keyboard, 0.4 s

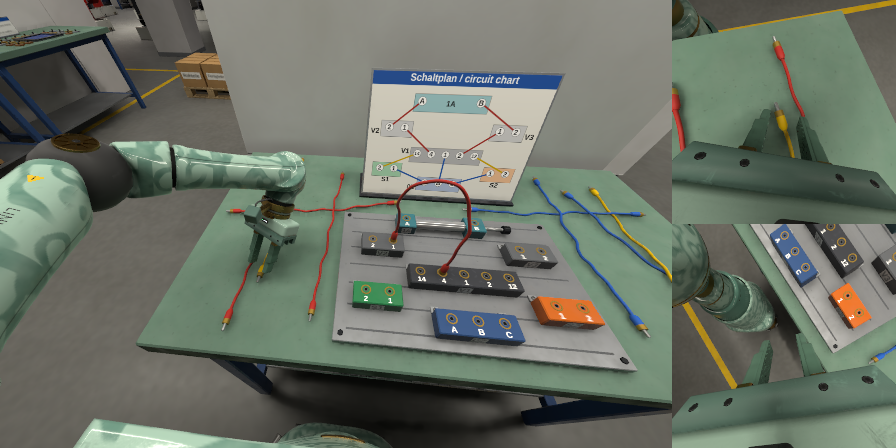R 432 317 25, -39 90 19, 43 -1 90, 34. L -172 463 309, -34 81 -48, -81 0 59, 38. Base. Head 6 47. Camera 498, 0 74 68, 100 0 0

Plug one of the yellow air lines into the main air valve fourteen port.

L> f7 s2 i1 l1
